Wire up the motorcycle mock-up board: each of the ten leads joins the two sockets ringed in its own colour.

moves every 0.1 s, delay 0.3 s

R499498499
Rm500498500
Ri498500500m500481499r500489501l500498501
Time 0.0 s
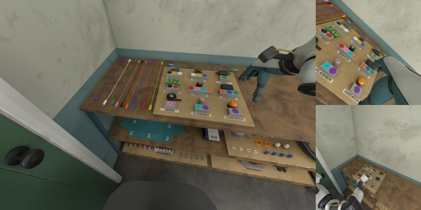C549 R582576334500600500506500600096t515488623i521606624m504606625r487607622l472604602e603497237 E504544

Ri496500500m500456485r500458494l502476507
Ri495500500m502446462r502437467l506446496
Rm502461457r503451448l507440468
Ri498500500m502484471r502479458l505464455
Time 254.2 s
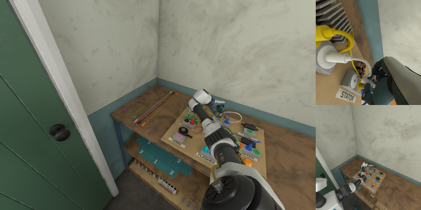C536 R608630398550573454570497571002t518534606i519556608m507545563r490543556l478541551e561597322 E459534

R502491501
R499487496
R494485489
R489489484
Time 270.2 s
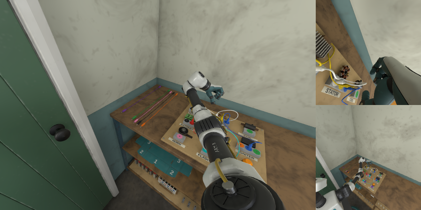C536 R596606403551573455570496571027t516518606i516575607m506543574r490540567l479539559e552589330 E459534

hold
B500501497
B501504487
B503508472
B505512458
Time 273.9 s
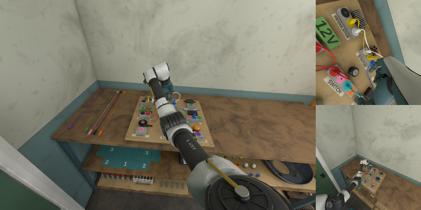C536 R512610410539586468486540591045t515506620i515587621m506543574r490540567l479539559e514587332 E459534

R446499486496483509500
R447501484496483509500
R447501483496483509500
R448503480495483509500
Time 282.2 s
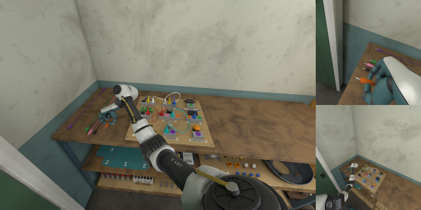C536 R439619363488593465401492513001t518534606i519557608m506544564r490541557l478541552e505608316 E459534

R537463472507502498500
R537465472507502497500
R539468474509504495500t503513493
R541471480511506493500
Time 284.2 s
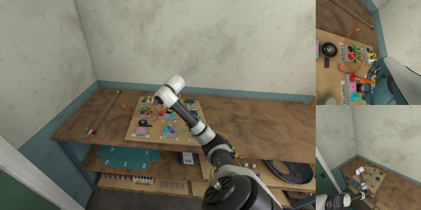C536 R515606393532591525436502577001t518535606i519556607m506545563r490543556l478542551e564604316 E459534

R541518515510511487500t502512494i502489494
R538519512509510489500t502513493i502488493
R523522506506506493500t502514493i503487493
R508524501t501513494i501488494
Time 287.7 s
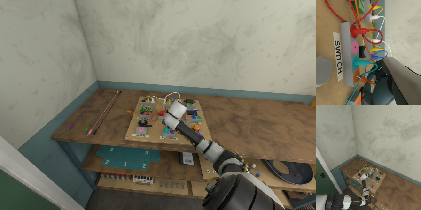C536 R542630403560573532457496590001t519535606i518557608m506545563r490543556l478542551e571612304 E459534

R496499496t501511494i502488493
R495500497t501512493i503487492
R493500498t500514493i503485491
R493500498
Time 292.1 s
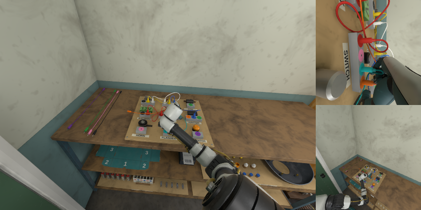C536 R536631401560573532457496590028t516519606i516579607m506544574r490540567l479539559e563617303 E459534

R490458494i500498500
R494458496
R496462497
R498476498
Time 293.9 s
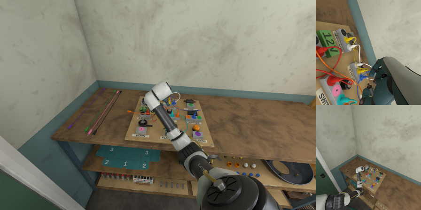C536 R512609406538589525475484596017t517523606i518567607m506543575r490540566l479539559e530615316 E459534

R452500511499509516500t500501500i499500500
R451503510498510516500t500503499i500496499m500500499r500500499l500500499
R451506509498511516500t501500501i500501501m500500501r500501500l501500500
R452514507497512515500m500500501l500500501
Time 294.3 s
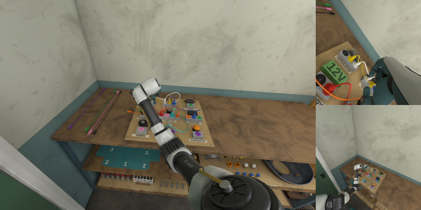C536 R489611413515597518495482598012t517527606i518565607m506543574r490540566l479539559e512609318 E459534

R455523505496512514500t500499501l500500501
R464534502495511512500
R472542499495511511500r500499500
R481542497495510508500
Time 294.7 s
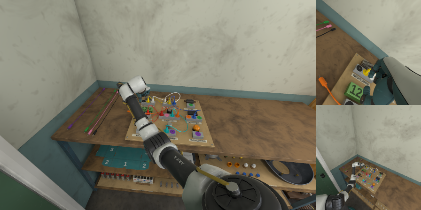C536 R468617416496599512516489598012t518528607i518566608m506543575r490541566l479539560e498601318 E459534

R486533496496508506500
R493519497498505504500
R498505497
hold
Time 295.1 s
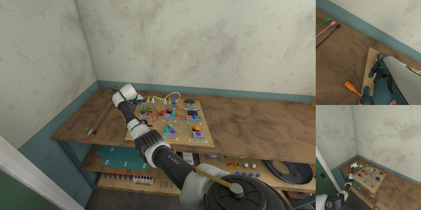C536 R458635416485599506531499595012t517528607i518566608m506543575r490540566l479539560e493599317 E459534

R500498498
hold
R499499499500501500500
R492504500500507500500
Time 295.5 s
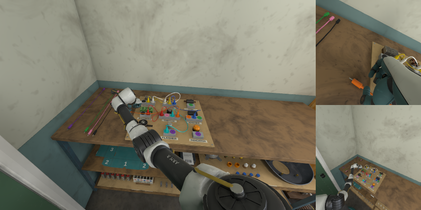C536 R458636416484598506532500595012t517528607i518566608m506543575r490540566l479539560e493599317 E459534

R486509500500513500500
R489513499
R496515498501503500500
R501512498
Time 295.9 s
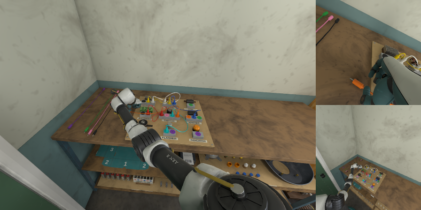C536 R455639416484598506538501592012t517528607i518566608m506543575r490540566l479539560e488593318 E459534

R501505498
R501501499
hold
R501498498
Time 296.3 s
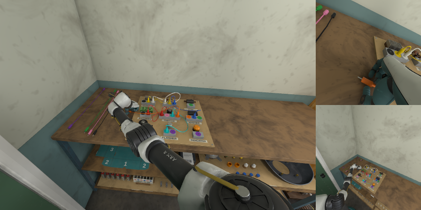C536 R454645416484598508543500590012t517528607i518566608m506543575r490540566l479539560e487591318 E459534

hold
hold
hold
hold
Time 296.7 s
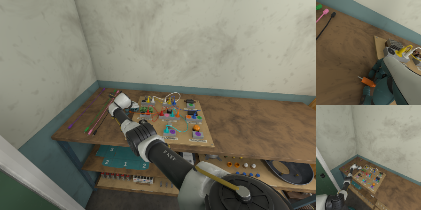C536 R454645416484598508543500590012t517528607i518566608m506543575r490540566l479539560e487591318 E459534

R501498497
R502498497t500499500
Rt500499499
hold
hold
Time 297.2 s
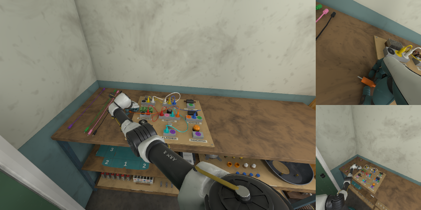C536 R454645416484598508544500590012t517528607i518566608m506543575r490540566l479539560e488592318 E459534

Rt500500501
Rt500504501i500495500
hold
Rt500505500i500495500
Ri501495500
Ri501495500
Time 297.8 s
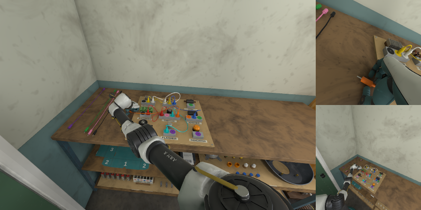C536 R454645416484598508544500590010t517529607i518564608m506543575r490540566l479539560e488592318 E459534

Rt500502500i501495500
Rt500499500i500499500
Rt501504498i501495497m500500498r500501499l500500499
Rt501509495i501491494m500500497r500500497l501500497
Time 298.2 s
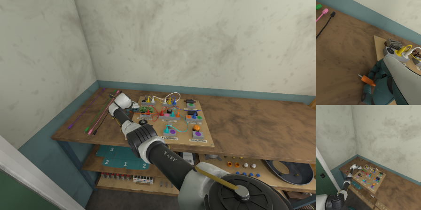C536 R454645416484598508543500590004t517532607i519558608m506543575r490540566l479539560e488592318 E459534

Rt501513493i502488492m500500497
R500495498m500500497r500500497l501501497
R500489498t501513494i502488494m500500497r500500497l501500497
R500480498m500500497r500500497l500500498
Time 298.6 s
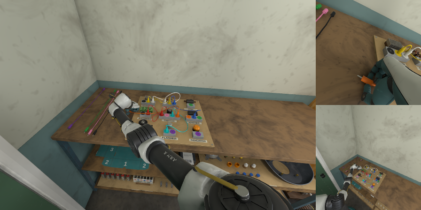C536 R454645416484598508543500590001t518534606i519556607m506543572r490540564l479539558e488592318 E459534

R500472498m500500497r500500497l500500498
R506463500500500498500t503510495i502489494m500500497r500500497l500500498
R515455504500500496500t502506498i501493497m500500497l500501498
R524452506501499494500t502504498i500495497m500500497r500501498l500501498
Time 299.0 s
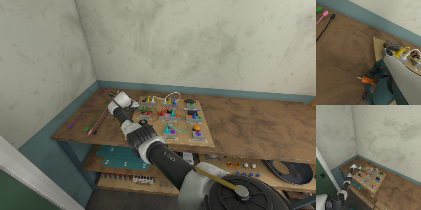C536 R454640416484598508544500590000t516535605i519555607m506543568r490540561l479539555e488593317 E459534

R531455505500499493500i500494497
R538461503500499493500m500501498l500501499
R543467501499499492500r499501499l500501499
R548477499498500491500t501505497m500501499
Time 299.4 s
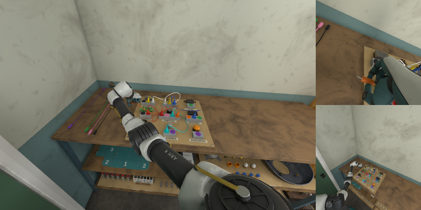C536 R462622418491599508543497590000t517535606i519556608m506543564r490540558l479540552e491591320 E459534

R550484498498500490500t501507497i501492496r500501499
R551490496498499490500t501505498i501494497r500502499
R552493494498499490500
R553495493497499489500
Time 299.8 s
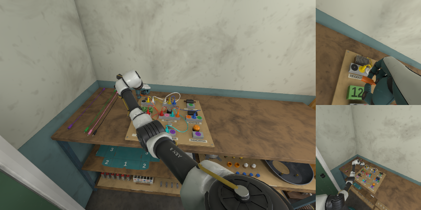C536 R481611419502600506541493591001t518535606i519556608m506545563r490541557l478541551e499593324 E459534

R552496492497500489500
R552497490497500489500
R552498488497499489500
R551499487496499488500
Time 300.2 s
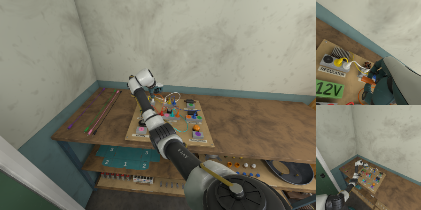C536 R504609417517598503539490592001t518535606i519556608m506545563r490543556l478541551e512599325 E459534

R550499486495499487500
R550501485495498487500
R549502484495498487500
R549506482494498486500
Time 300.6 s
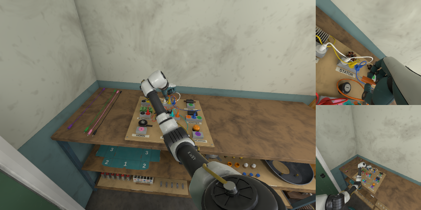C536 R529609412536593497535489593001t518535606i520556608m506545563r490543556l478541551e527604324 E459534

R547510480492498485500
R543515479491497485500
R537519479491496486500
R526522484493497489500
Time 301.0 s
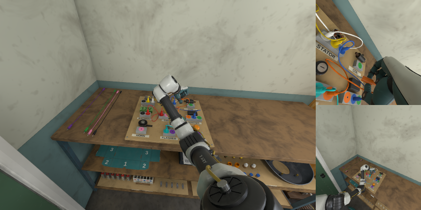C536 R548611405552585492531490595001t518535606i520556608m506545563r490543556l478541551e546608320 E459534

R512525492
R502523497
R499518499500500500500
R499509499
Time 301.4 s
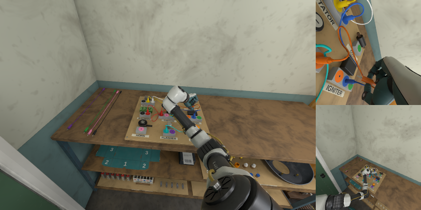C536 R562620398567573486525496597001t518535606i520556608m506545563r490543556l478541551e558610314 E459534

hold
R500499498
hold
hold
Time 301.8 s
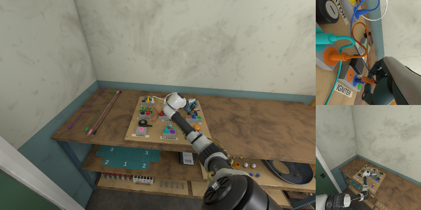C536 R563627398567573486525496597001t518535606i520556608m506545563r490543556l478541551e558612312 E459534

hold
hold
R499498500
hold
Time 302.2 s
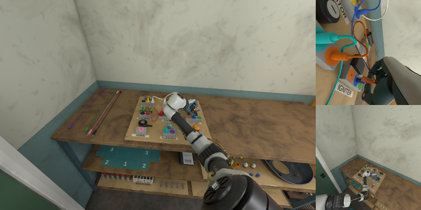C536 R563627398567573486525496597001t518535606i520556608m506545563r490543556l478541551e558612312 E459534

R499498499
hold
hold
R505504499
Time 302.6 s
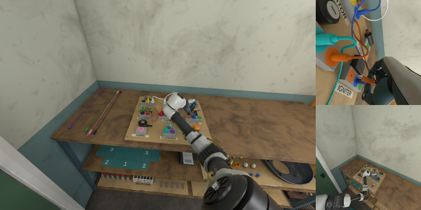C536 R562627398567573486525496597001t518535606i520556608m506545563r490543556l478541551e557612312 E459534

R509510499
R507510499
R502507499t500506497i500493497
R500506498t501508496i501492497
Rt501509495i501491497
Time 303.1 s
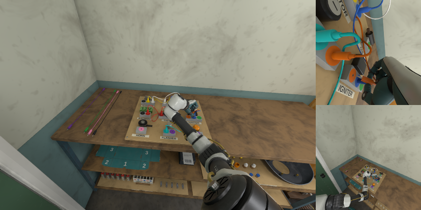C536 R564629399567573486525496597001t518534606i520555607m506545563r490543556l478541551e559613311 E459534

R500501497t502510495i502490496
R499499497t502512494i502489495
R498499497t502513494i501487494
R496497497t501507497i500494497
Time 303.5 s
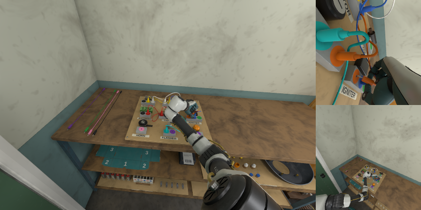C536 R564631399567573486525496597000t517535606i519555606m506545563r490543556l478541551e559613311 E459534

R496498497t502508496i502492496
R496498498t502510495i502491495m500500501
Rt502511495i502490495
Rt502512494i502490494
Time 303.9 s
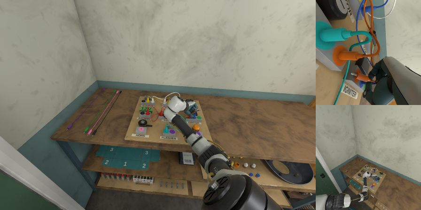C536 R563631398567573486525496597000t517539604i520550606m506545563r490543556l478541551e558614310 E459534

R500498498t502513493i502489493
Ri503488492
Rt502513492m500500499
R500496499
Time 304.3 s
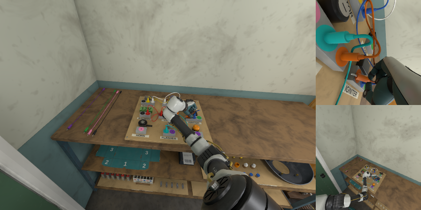C536 R562632398567573486525496597000t517540605i520549607m507545563r490543556l478541551e557614310 E459534

R500492499t503514492
R500489498
R502489497
R503492497
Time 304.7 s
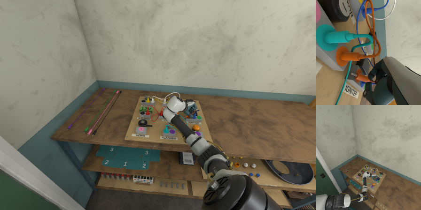C536 R562631398567573486525496597000t517540606i520549607m507545563r490543556l478541551e557614311 E459534

R502495497
hold
hold
hold
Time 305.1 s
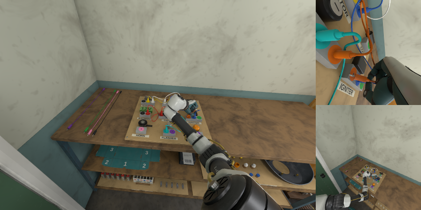C536 R563628397567573486525496597000t517540606i520549607m507545562r490543556l478541551e559612311 E459534

R500488499
R500479499
R500474499
R499476498
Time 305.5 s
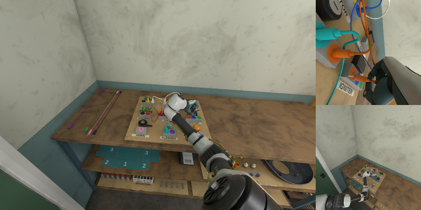C536 R563628397567573485525496597000t517540606i520549607m507545562r490543556l478541551e560612311 E459534

R499484498
R500493499
hold
R500498499
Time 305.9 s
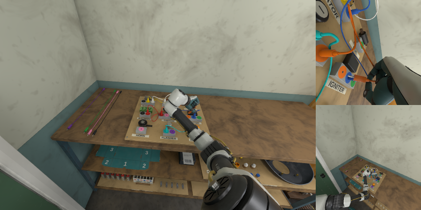C536 R563618397567573486525496597000t517540606i520549607m507545562r490543556l478541551e560609314 E459534

hold
R505494501503505502500
R512488506507511506500
R517485509509514508500
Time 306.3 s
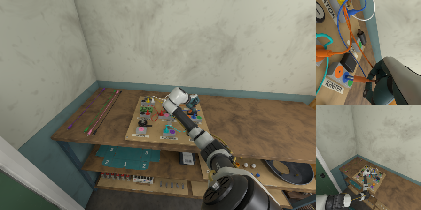C536 R563618397567573486525496597000t517540606i520549607m507545562r490543556l478541551e560609314 E459534

R518485508510515508500
R519486507510515507500
R519487507510515507500
R521490507510515507500
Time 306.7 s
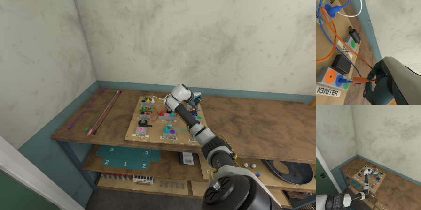C536 R568614400558580483540490591000t517540606i520549607m507545562r490543556l478541551e562604318 E459534

R522492506510515508500
R523494506509516508500
R523496505509516507500
R524499504509515507500
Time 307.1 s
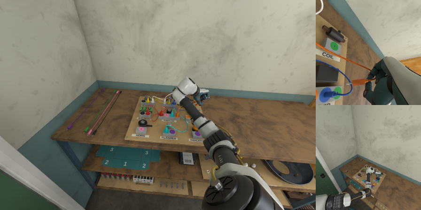C536 R576611404545588484561483577000t517540606i520549607m507545562r490543556l478541551e564598320 E459534

R525501503509515507500
R524503502509516507500
R524505502509516507500
R524509501509516507500
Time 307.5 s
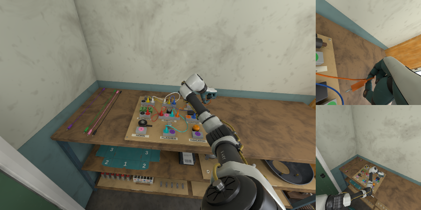C536 R586610406531594487579482559000t517540606i520549607m507545562r490543556l478541551e566593322 E459534

R524512500509516507500
R523517498508516507500
R522521496508516507500
R521525495508516507500
